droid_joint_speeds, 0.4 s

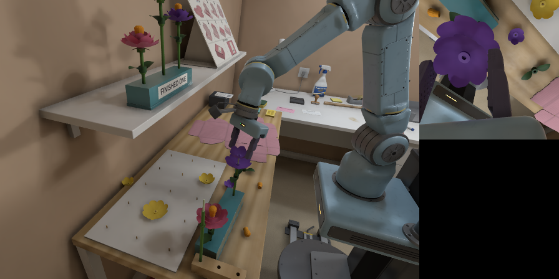R joints -23 17 1 113 1 42 129, 483 213 214, 16 21 -96, 82 -57 1, 55. Torso joints 480. Base. Camera 390 753 535, 25 -83 -50, -95 -32 6

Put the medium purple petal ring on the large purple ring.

[0.01, 0.06, 0.01, 0.04, 0.06, -0.12, -0.01, 0.24, 0.000, 0.000, 0.000, 0.000]
